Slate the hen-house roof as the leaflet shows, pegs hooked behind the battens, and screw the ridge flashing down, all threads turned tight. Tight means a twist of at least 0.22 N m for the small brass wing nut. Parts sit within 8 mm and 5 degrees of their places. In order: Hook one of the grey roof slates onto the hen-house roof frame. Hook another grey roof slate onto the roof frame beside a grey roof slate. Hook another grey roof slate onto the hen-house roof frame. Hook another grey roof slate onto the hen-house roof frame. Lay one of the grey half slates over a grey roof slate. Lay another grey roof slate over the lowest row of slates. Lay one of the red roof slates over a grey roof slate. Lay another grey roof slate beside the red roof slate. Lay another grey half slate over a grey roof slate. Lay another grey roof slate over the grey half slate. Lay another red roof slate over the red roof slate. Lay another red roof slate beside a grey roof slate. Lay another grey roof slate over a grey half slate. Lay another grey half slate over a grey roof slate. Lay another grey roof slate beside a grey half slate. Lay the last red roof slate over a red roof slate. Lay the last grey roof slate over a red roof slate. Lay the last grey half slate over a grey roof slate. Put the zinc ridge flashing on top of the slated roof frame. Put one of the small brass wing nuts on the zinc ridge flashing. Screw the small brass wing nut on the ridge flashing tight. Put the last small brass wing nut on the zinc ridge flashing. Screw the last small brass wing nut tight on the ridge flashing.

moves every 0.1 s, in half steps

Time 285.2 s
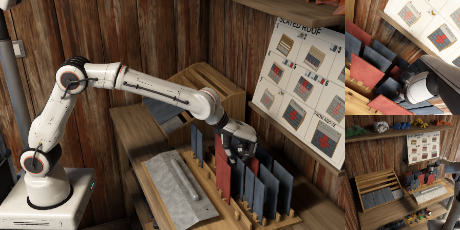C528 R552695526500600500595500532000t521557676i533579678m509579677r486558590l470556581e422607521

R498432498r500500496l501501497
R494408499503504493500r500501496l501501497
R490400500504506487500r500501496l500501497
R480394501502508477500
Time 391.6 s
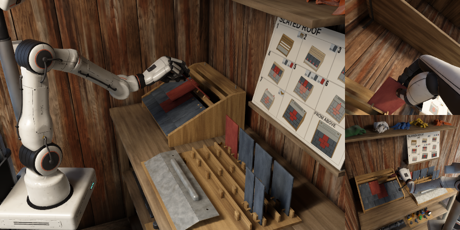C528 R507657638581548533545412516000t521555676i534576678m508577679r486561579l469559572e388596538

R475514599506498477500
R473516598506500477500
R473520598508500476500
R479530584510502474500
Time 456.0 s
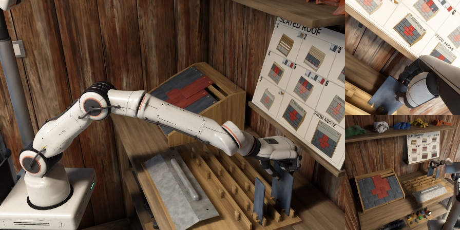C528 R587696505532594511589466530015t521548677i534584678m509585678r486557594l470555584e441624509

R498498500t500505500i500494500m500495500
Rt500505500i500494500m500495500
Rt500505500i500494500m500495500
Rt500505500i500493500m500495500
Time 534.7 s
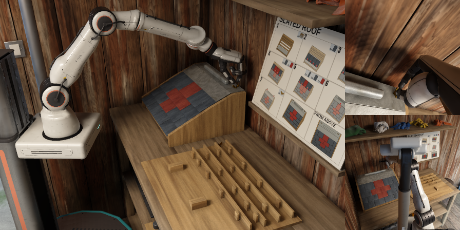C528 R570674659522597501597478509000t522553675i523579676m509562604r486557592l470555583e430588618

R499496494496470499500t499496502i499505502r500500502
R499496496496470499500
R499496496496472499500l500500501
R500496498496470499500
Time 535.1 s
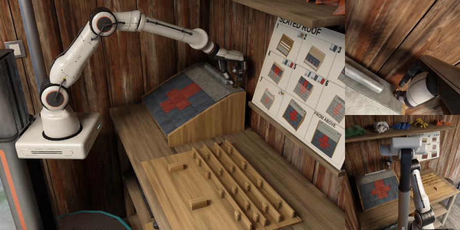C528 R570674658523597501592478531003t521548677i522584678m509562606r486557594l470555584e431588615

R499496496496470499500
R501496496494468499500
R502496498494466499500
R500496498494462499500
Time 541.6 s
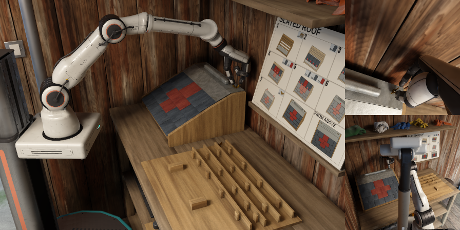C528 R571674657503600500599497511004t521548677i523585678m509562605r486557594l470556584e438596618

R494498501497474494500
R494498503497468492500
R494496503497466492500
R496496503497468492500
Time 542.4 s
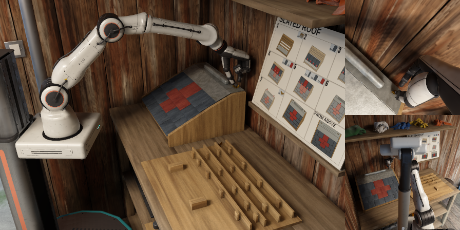C528 R571674658512599497587491548004t521548677i523585678m509562605r486557594l470556584e437594615

R498498498502500500500
hold
hold
R498504498
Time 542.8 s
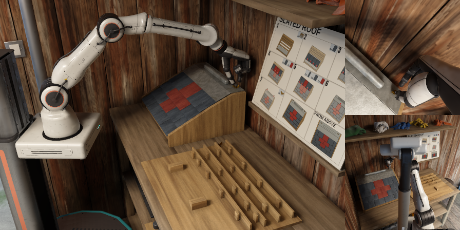C528 R571674658512599498587490548004t521548677i523585678m509562605r486557594l470556584e437594615

R496512499
R496518499
R498516498
R500510498500504500500
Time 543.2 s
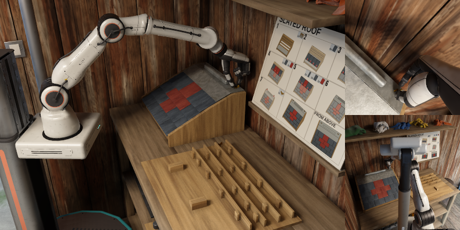C528 R570677659512599498587490548004t521548677i523585678m509562605r486557594l470556584e438595615

R499504496502508502500
R497500496505512505500
R499498496507516505500
R499498496507518505500
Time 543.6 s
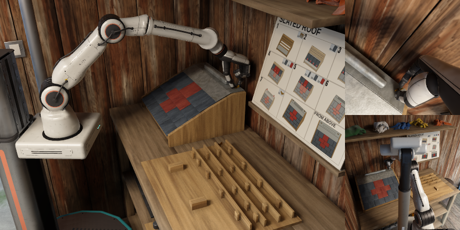C528 R571678658509600500592492539004t521548677i523585678m509562605r486557594l470556584e438595615

R499496496505518505500
R500496498503522506500
R498498500501528506500
R498498500499532504500
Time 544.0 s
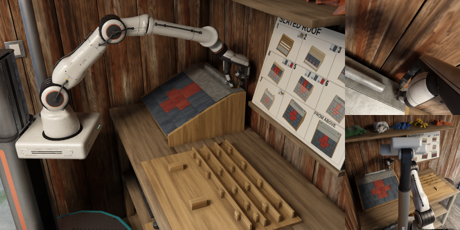C528 R571679658504600502597495522004t521548677i523585678m509562605r486557594l470556584e439596617

R498498500497532505500
R498498500498532502500
R498498500498530500500t502502499i499499500
R498498498498530500500
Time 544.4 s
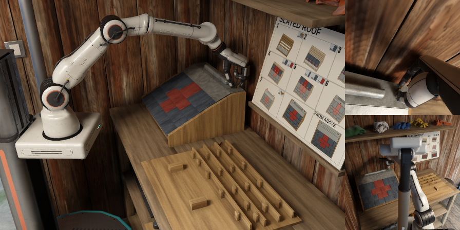C528 R571678658503600501600497498006t518547677i523585679m509562605r486557594l470556584e439598621

R498498498498532500500t505503499
R497498496498534500500i499498499
R497498496498532500500t508504499
R498498498498532500500t509505499
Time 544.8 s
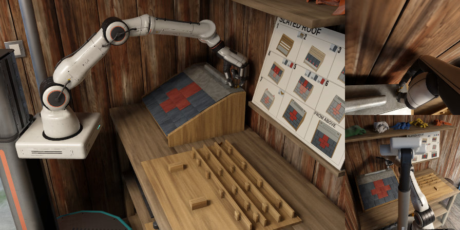C528 R571678658503600500597497475007t515545677i522586678m509562605r486557594l470556584e440601624

R495498497500532500500t511506499
R496498499500520500500t512507499i499497499
R496498501t513508499
Rt512509499i500495499
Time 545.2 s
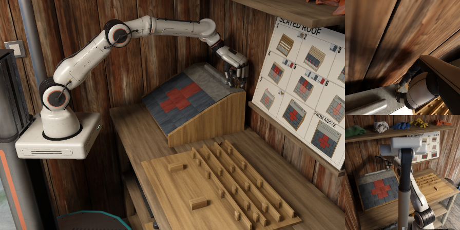C528 R571678657503600499592497461009t518545677i522587679m509562605r486557594l470556584e441603627

Rt512510499i500494499
R499498506500502500500t512510498i500494498
R499498506500506500500t512511498i500493498
R499500506500510500500
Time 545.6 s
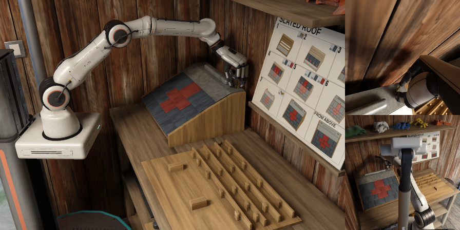C528 R571678657502600499591497459008t519545677i522587679m509562605r486557594l470556584e442604627

R499498506500512500500t513512497i500492498
R499498506500512500500t514512497
R499500508502510500500t514513497i500491498
R499500508502508500500t515514496i501491497
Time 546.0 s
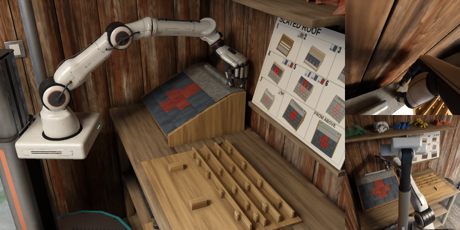C528 R571678657502600499588497452007t518546677i522587679m509562605r486557594l470556584e443606629

R501498508500506498500
R498498500500498500500t516514496i501490497
Rt517515496
Rt516516496
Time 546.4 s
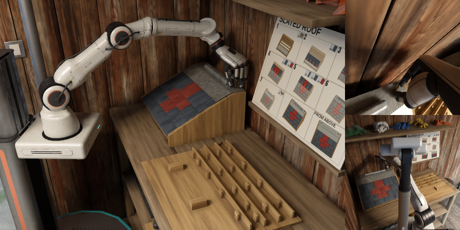C528 R570678656502600498588498452007t521546677i522585678m509562605r486557594l470556584e443606628

hold
Rt514517495i501490497
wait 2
Rt514517495
Rt513518495
hold
Ri501490498
R502496512502506500500i501489498
R503496516502510500500t513518494
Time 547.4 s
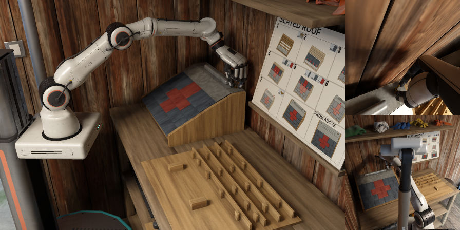C528 R570678656502600498586498449005t521548677i522585679m509562605r486557594l470556584e443607629

R503498520502510498500i501489497
R503498520502508498500
R498498498500498500500i501489496
hold
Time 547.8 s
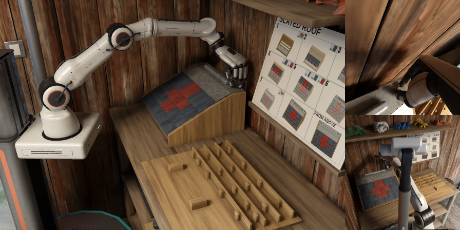C528 R570679655502600498585497447000t524556674i523580677m509562605r486557594l470556584e443608629

Rt514515495
Rt510506498
Rt509504499i500497499
Rt509502500i500498499
Rt508500500i500499499
R499496508t507498501i499500500
R497492505t506497501i499500500
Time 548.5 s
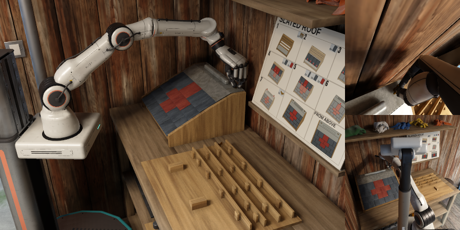C528 R570678655501600498585498447000t525558674i523580677m509562605r486557594l470556584e443607629

R497484505t506495501i499501500
R497476507502496500500t505493502i499502501
R497478507500488500500t503491502i499503501
R499484506500478500500t502492502i499504501
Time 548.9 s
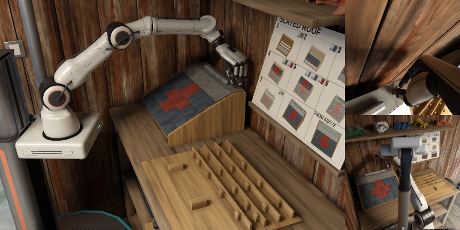C528 R570675656502600498587497450000t526553676i523582678m509562605r486557594l470556584e442606628

R499486504502470500500t502493501
R500486502502466498500t499496501
R500490500502464498500t495500500
R500496502502464498500t494502500
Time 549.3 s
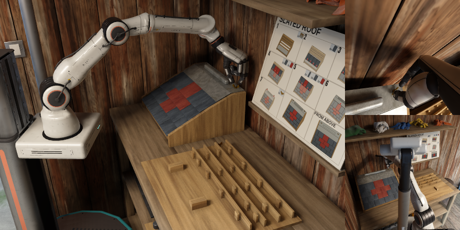C528 R570674657502600498596497473005t526547677i522584678m509562605r486557594l470556584e439600625

R500498502502464498500
R498498502504464497500
R498496502503464495500
R500496502503464495500
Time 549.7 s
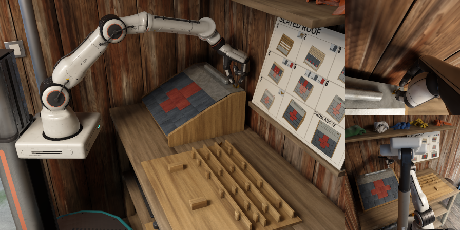C528 R571674658504600500600496499003t522549677i522584678m509562605r486557594l470556584e438596620

R500498502501464496500
R500498500501466496500
R500494500504470497500
R500494500504478497500
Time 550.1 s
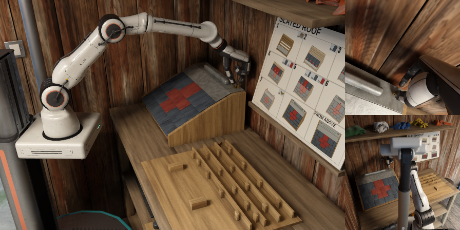C528 R571674659506600501597494524003t522549677i522584678m509562605r486557594l470556584e438596617

hold
hold
R498498498
R495504497
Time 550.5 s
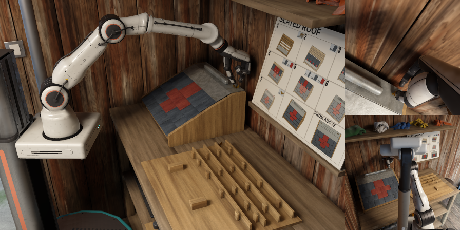C528 R572674659507600502596493528003t522549677i522584678m509562605r486557594l470556584e438596616

R493512495
R493516497
R496516499500502500500
R498510498500506500500
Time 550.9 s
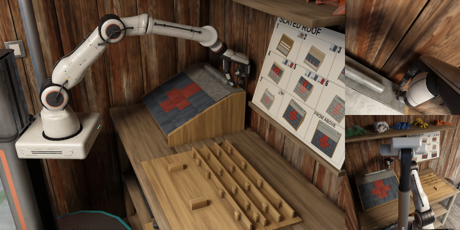C528 R571677659507600502596493528003t521549677i522584678m509562605r486557594l470556584e438596616

R498504498500508502500
hold
hold
R498498498
hold
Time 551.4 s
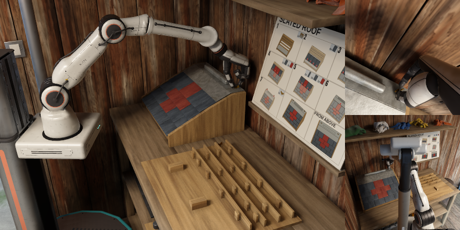C528 R571678659506600502597494524003t521548677i522584678m509562605r486557594l470556584e438596617

R498498498500502500500i500499500
R498498498500512502500t501505499i500497499m500500499r500500499
R498498498498522502500t501510497i501492497m500500496r500500496l501500497
R498498498498528502500t502514496i502489496m500499495l501501496
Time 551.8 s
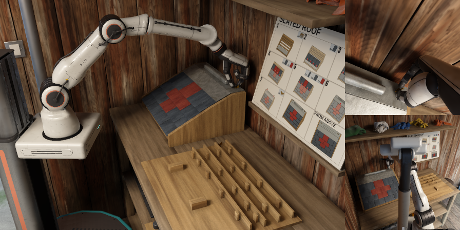C528 R571679659504600501599496513000t520551676i523578676m509562603r486557592l470556583e438596618

R500496500498528502500m500500495r500500496
R502496500500528500500t503515495i501491497m500500495r500500496l501501496
R502498498500528500500i501494498m500500496r500500496
R500498498498528500500t506514496i501497499m500500496r500501496l500501497
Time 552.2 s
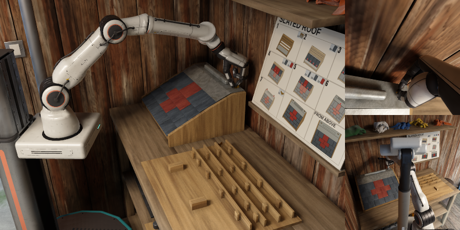C528 R571678659503600501600497493000t516551676i524573675m509562597r486557587l470557578e439598621

R499498496498528498500t507513497i500498500m500500496r500501496l500501497
R499498496500528498500t507512497m500500496r500501496l500501497
R501498496500528500500t507511497i499500500m500500496r499501496l500501497
R501498496498522500500t508508499i499501501m500500496r499501497l500501497
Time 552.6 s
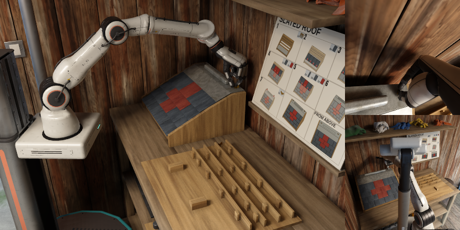C528 R571678659504600500596496473000t513551676i525573675m509562592r486559582l469559574e439600624

R499498494498514500500t509506499i499504501m500501497r499502498
R499498494498512500500t509505500i499505502m500501500r500502500l500499500
R499500494500512500500t509504500i498506502m500500503r500501502l501499502
R499498494500512500500t509503500i498507502m500499505r500499504l501498504
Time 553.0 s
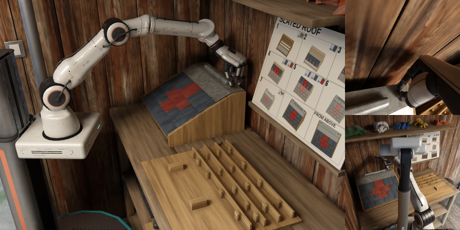C528 R571678659504600500594496466000t511550676i525573675m509563592r486560582l469558574e440602626

R499500494500510500500m500499506r500498505l501499505
R499500494498510500500t510502500i498508502m500499505r500499505l501499504
R499498492498512500500m500500505r500499504l501499503
R498498498500500500500i498508503r500499503l501499503
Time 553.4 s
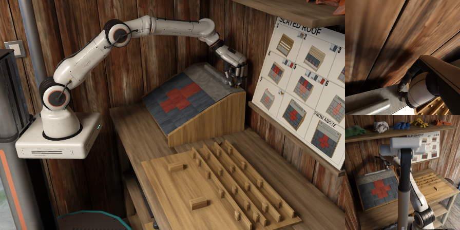C528 R571678659504600499592496461000t510550676i525574675m509562599r486558588l470556579e441603628

Rm499500503r500499502
Rr500500502l500500502
hold
hold
R499498494500490500500m500500501
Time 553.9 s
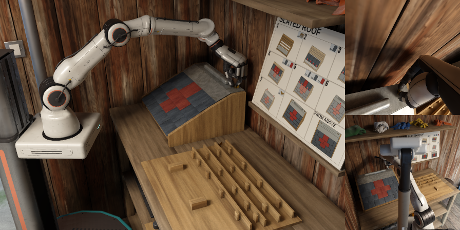C528 R571678660504600499593496463000t511550676i524574676m508562601r486558591l470556582e441603627

R501498492500480500500i498508502r500500501
R500494490500474500500t510500501i498510503m500500502r500499502l501500502
R501484492500470500500t509498501i498511503m500500503r500500503l500500502
R501462492500478500500i498512503m500500503r500500502l500500502
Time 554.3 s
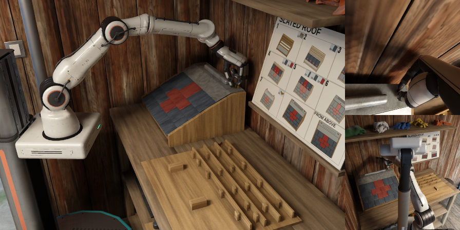C528 R571677659504600499598496482000t515548677i524577677m509562604r486557593l470556583e439599624

R502444488500484502500t507499500i498511502
R502456461497482505500t502500500i499503500
R506474422491480508500
R508490397489478508500
